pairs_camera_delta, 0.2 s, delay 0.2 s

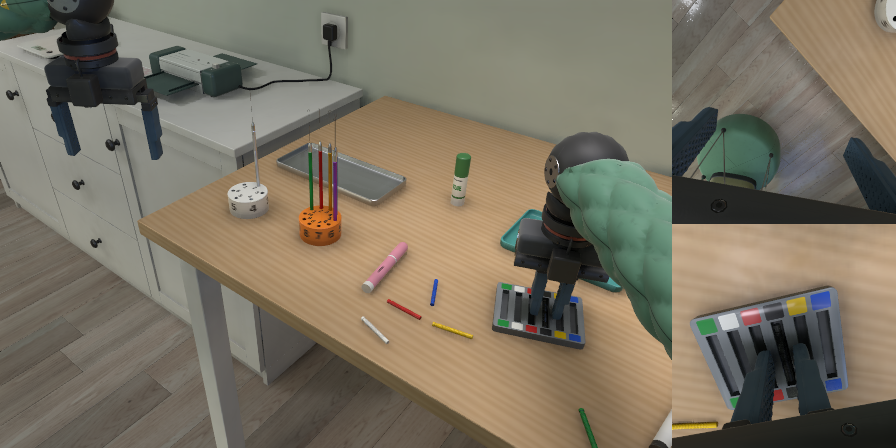R 284 111 751, 0 82 57, 95 17 -24, 18. L -310 -107 775, 0 83 56, 99 6 -8, 110. Camera 1338, 0 -83 -56

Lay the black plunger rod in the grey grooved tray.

R: position x=-7 y=-15 z=-10 rotation rx=-0.1 ry=-1.9 rz=-1.2 | L: position x=+0 y=+0 z=+0 rotation rx=+0.0 ry=+0.0 rz=-0.1
